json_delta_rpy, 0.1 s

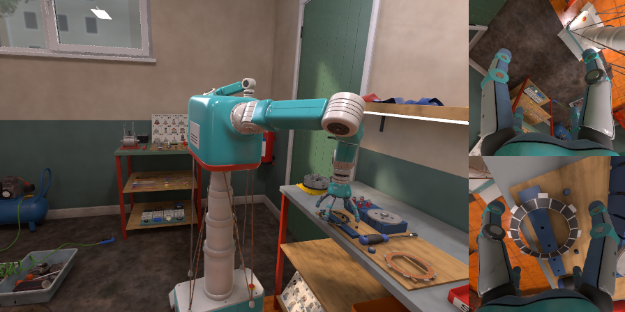R 334 -421 46, 0 -1 -100, 34 -94 1, 126, tips 0 -80 119, 80 0 119, 0 79 119, -79 0 119. L 299 363 330, 0 0 -100, 0 -100 0, 126, tips 0 73 123, 73 0 123, 0 -73 123, -73 0 123. Base. Camera -366 -1096 482, 36 90 -24, 93 -36 3

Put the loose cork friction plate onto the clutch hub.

{"right": {"position": {"x": -0.4, "y": -13.3, "z": 9.5}, "rotation": {"roll": 0.2, "pitch": 0.3, "yaw": -2.4}}}
